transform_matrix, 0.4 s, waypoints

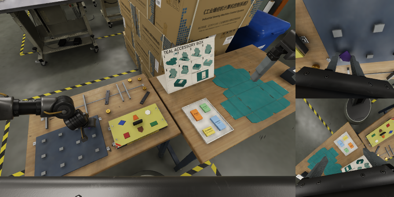R 383 -362 484, 0 0 -100, 0 100 0, 110. L 445 346 21, 29 13 -95, -9 99 10, 36. Base. Head 0 54. Camera 123 0 742, 58 0 -81, 0 -100 0
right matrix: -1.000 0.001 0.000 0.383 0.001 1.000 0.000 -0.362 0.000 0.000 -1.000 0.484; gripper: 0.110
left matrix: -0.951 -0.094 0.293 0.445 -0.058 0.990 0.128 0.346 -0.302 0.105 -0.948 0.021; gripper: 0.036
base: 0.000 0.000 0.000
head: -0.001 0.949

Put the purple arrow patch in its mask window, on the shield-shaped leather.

right matrix: -1.000 0.001 0.001 0.383 0.001 1.000 0.000 -0.362 -0.001 0.000 -1.000 0.484
left matrix: -0.938 0.222 0.268 0.440 0.259 0.959 0.113 0.322 -0.232 0.175 -0.957 0.044; gripper: 0.031
head: -0.006 0.947
